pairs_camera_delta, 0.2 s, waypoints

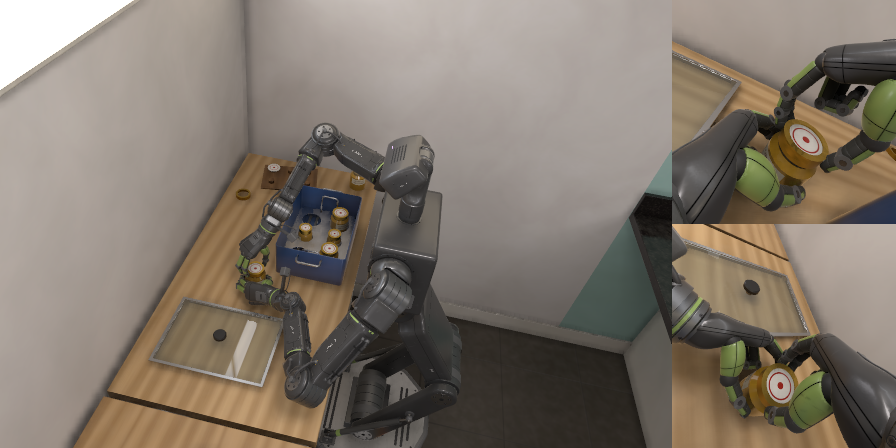R -264 144 1667, -8 73 68, -79 36 -49, 51, tips 14 13 124, 24 80 125, 6 79 125, -10 41 56, -22 42 51. L -268 181 1700, -18 -29 94, 98 -5 18, 61, tips 15 -9 124, 23 -84 125, 6 -85 125, -10 -43 56, -22 -42 51. Base. Camera 1348, 9 -73 -68

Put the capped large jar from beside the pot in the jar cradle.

R: position x=-1 y=+0 z=+1 rotation rx=-1.8 ry=+15.6 rz=+15.0 grip=-15 thumb thumb_x=+3 thumb_y=+32 thumb_z=-7 index index_x=-1 index_y=-16 index_z=-2 middle middle_x=-1 middle_y=-15 middle_z=-3 ring ring_x=+0 ring_y=+1 ring_z=+0 little little_x=+1 little_y=-1 little_z=+0 | L: position x=+0 y=+0 z=+0 rotation rx=+0.1 ry=-0.1 rz=-0.1 grip=-15 thumb thumb_x=+3 thumb_y=-32 thumb_z=-6 index index_x=-1 index_y=+16 index_z=-2 middle middle_x=+0 middle_y=+15 middle_z=-3 ring ring_x=+0 ring_y=+0 ring_z=+0 little little_x=+0 little_y=+0 little_z=+0 | base forward=+0 left=+0 turn_left=+0.0
